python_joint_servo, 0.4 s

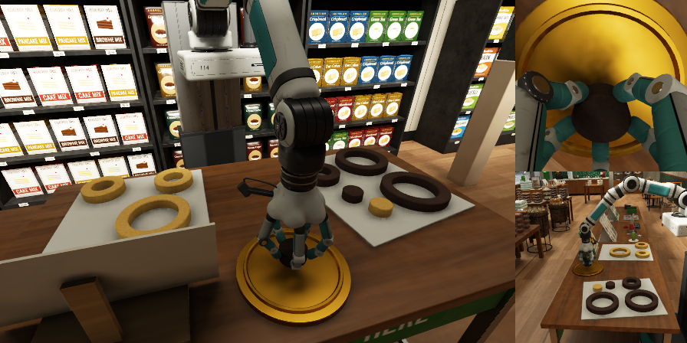R joints 1 67 70 0 43 -87, 706 -15 62, 0 0 -100, 7 100 0, 49, tips 0 -32 146, 30 -10 146, 20 26 146, -20 26 146, -30 -10 146. Torso joints 873. Base. Camera 1014 -205 431, -82 32 -48, 37 93 -1
arm.servo_j([0.023, 1.164, 1.227, -0.002, 0.749, -1.522])
arm.gripper.move(0.049)
arm.move_thumb(0.000, -0.032, 0.146)
arm.move_index(0.030, -0.010, 0.146)
arm.move_middle(0.020, 0.026, 0.146)
arm.move_ring(-0.020, 0.026, 0.146)
arm.move_little(-0.030, -0.010, 0.146)
torso.move(0.873)
base.move(0.000, 0.000, 0.000)

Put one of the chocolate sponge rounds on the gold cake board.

arm.servo_j([0.025, 1.207, 1.197, -0.002, 0.736, -1.524])
arm.gripper.move(0.035)
arm.move_thumb(0.000, -0.030, 0.145)
arm.move_index(0.026, -0.008, 0.145)
arm.move_middle(0.018, 0.023, 0.144)
arm.move_ring(-0.017, 0.023, 0.145)
arm.move_little(-0.026, -0.008, 0.145)
